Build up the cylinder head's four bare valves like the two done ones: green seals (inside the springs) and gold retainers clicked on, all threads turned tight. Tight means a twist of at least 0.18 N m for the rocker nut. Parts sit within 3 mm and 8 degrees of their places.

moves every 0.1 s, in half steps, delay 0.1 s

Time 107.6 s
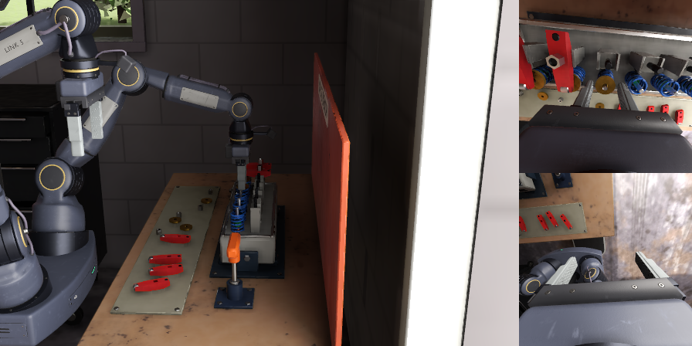C518 R420574529500600500496500400110e349547541 L488644671500600500495500400045e412565674

L495438507
L478454539
L460482573
L450510592
L450530592
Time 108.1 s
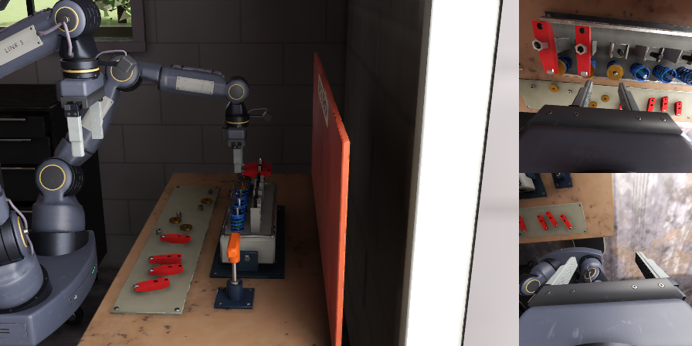C518 R420574529500600500496500400110e349547541 L484633679501600500495500400048e406562676

L451542590
L451548590
L453552586
L451556586
L453558584
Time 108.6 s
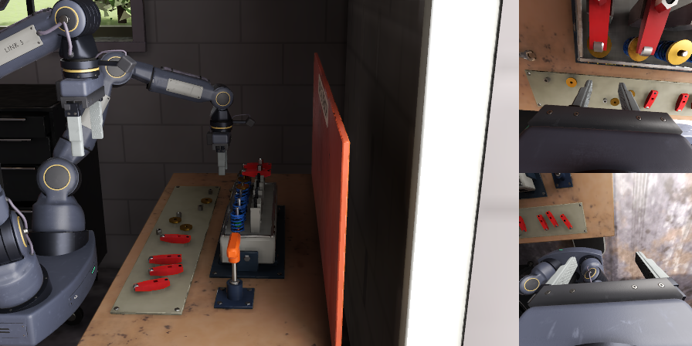C518 R420574529500600500496500400110e349547541 L471644703500600500495500400048e399561684

L455560583
L458564579
L460566573
L468558556
L476546541
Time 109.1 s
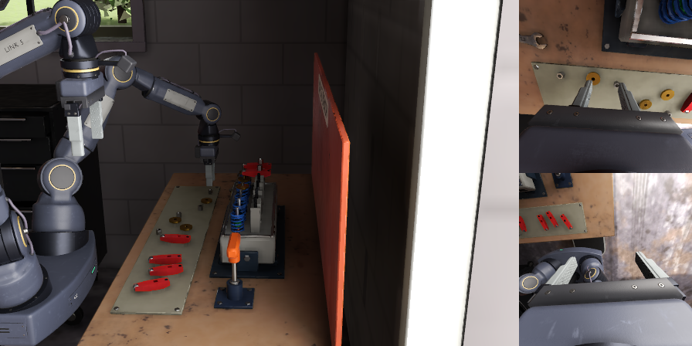C518 R420574529500600500496500400110e349547541 L460662724500600500495500400048e399566692

L484536524
L491524511
L496512502
L498506500
hold
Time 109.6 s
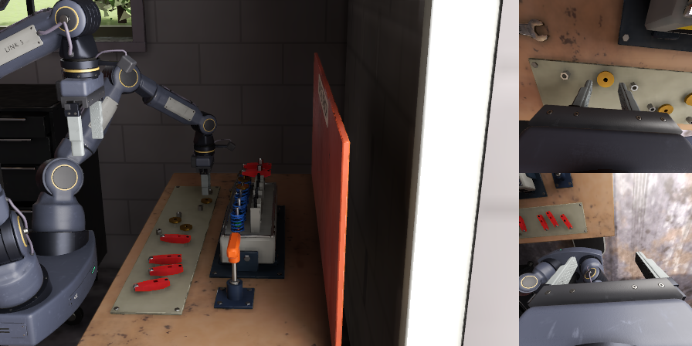C518 R420574529500600500496500400110e349547541 L456670731500600500495500400048e400569696

hold
hold
L498510498
L498522498
L498530498
